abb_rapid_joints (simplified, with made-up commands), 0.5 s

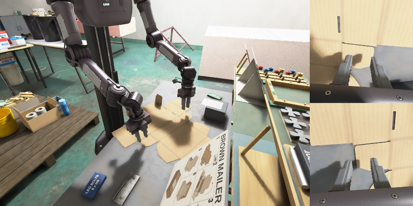R joints 19 6 -9 54 -31 -63 39, 528 -175 45, 8 10 -99, 4 99 10, 30. L joints 16 5 -9 60 -29 -64 32, 532 167 58, 13 -10 -99, 7 99 -9, 30. Torso joints 939. Base. Camera 951 -504 605, -59 58 -56, 70 71 0
T_ROB_R: MoveAbsJ [18.9,5.9,-8.9,54.3,-31.2,-63.4,38.8], v10, fine, tool0;
T_ROB_R: g_MoveTo 30.1;
T_ROB_L: MoveAbsJ [16.4,5.5,-9.1,59.8,-29.0,-64.1,31.7], v10, fine, tool0;
T_ROB_L: g_MoveTo 30.5;
Set_torso [938.7];
Set_base [0.0,0.0,0.0];

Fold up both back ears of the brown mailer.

T_ROB_R: MoveAbsJ [18.9,5.9,-9.0,54.3,-31.1,-63.2,38.8], v10, fine, tool0;
T_ROB_L: MoveAbsJ [23.5,3.5,-5.1,46.9,-25.7,-63.3,23.6], v150, fine, tool0;
Set_torso [939.5];
Set_base [-0.1,0.0,0.0];
